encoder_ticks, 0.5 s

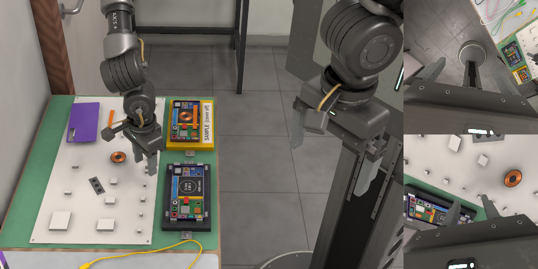R joints 79 56 -119 115 -57 -21 -35, 376 -373 58, 0 0 -100, 0 -100 0, 50. L joints 129 21 -93 129 -74 35 -157, 368 120 446, 0 0 -100, 0 -100 0, 110. Torso joints 865. Base. Camera 840 398 957, -48 -57 -67, -77 63 1
2952,2682,692,3358,1402,1813,1645,50,3513,2288,991,3521,1207,2443,256,110,865,0,0,2048

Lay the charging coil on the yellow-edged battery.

2927,2785,720,3215,1440,1897,1826,50,3513,2289,991,3521,1207,2442,256,110,865,0,0,2048
